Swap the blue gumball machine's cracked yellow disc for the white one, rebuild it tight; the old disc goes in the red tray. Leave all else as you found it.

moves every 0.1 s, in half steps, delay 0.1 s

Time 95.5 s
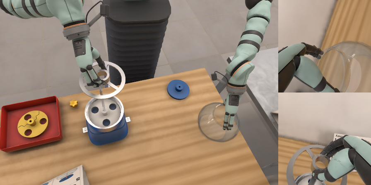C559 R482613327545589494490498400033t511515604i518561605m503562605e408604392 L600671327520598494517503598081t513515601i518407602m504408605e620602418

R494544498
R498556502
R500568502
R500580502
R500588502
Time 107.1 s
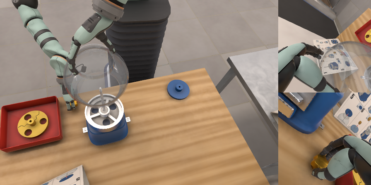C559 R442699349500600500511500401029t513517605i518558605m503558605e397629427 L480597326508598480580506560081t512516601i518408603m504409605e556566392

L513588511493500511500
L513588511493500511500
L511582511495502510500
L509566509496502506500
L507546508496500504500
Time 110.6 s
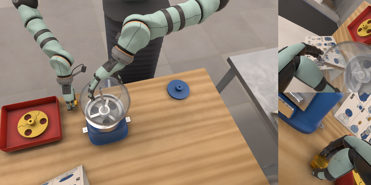C559 R442699349500600500511500401029t513517605i518558605m503558605e397629427 L485632329502597475579514559081t513516601i517407602m504409605e565586392

L494498498506500494500
L494498498506500494500
L494500498504500494500
L496500498504500494500
L496498498504500494500
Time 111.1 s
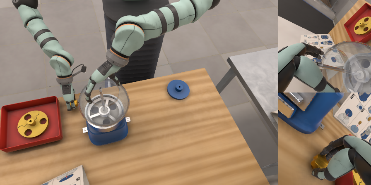C559 R442699349500600500511500401029t513517605i518558605m503558605e397629427 L483633327507598480580507560081t513516601i517407602m504409605e558586392

L496498496504500494500
L494500498
L498502502
L500504502
L500504502
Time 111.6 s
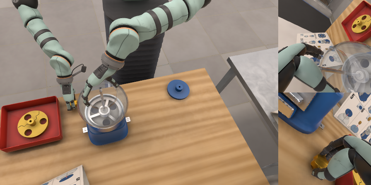C559 R442699349500600500511500401029t513517605i518558605m503558605e397629427 L481635326510598482580503560081t513516601i518408603m504409605e553586393

L500502502
hold
hold
L502498504500498500500t498491502i499510503m500506501
Lt499497501i500503501m500502500
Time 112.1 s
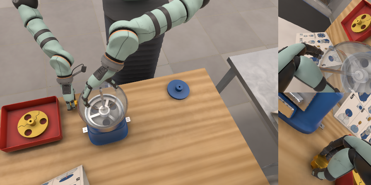C559 R442699349500600500511500401029t513517605i518558605m503558605e397629427 L481636326510598482580503560081t512516601i518408603m504409605e552586393

Lt500501500i500499500m500499500
L502496502t500502499i500499499m500499499
Lt500502499i500499499m500498499
L502494504t500502498i499499499m500498498
L500478506t500504497i500495496m500493496
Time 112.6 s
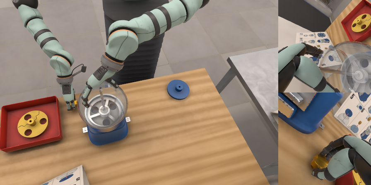C559 R442699349500600500511500401029t513517605i518558605m503558605e397629427 L481636326510598482580503560081t513519599i518405602m504407604e552586393

L499460510t500508493i500489490m500489492
L497442514t498505496i500490492m500491494e504462496
L499430514500498500500t500502498i500495495
L507440514502490504500i500499499
L521456511505482510500t501497502i500502502m500504502
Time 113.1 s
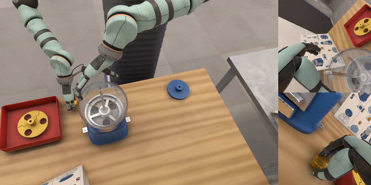C559 R442699349500600500511500401029t513517605i518558605m503558605e397629427 L480623328510598482579503562081t512525594i518396595m504396597e555577392

L537468509505476514500t501493505i500508506m500510506
L549478513507470518500t500488508i500512508m500513508
L563488518507468518500i500513508m500512506
L578500523507468518500i500514505m500512503
L588514528507468518500t500492503i500513503m500512501
